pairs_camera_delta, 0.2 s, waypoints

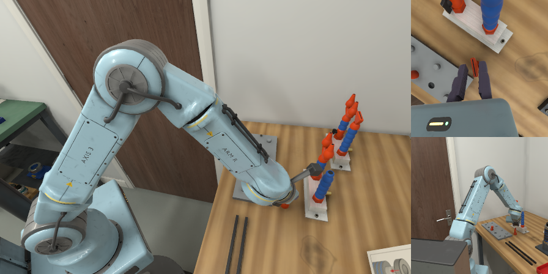R 246 162 584, 61 35 71, 47 56 -68, 22. Camera 633, -12 -72 -69

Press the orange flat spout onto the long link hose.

position x=+0 y=-1 z=+0 rotation rx=-0.1 ry=-0.4 rz=-0.1
